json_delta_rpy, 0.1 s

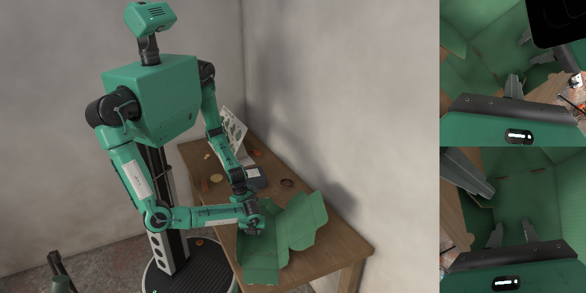R 423 69 17, -17 31 -93, 88 48 0, 44. L 362 119 53, 25 -7 -97, -28 -96 0, 0. Base. Camera 910 -731 1016, -54 68 -50, 81 57 -9

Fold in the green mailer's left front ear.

{"left": {"position": {"x": 0.1, "y": 0.0, "z": 0.7}, "rotation": {"roll": 0.1, "pitch": 0.0, "yaw": -0.2}}}
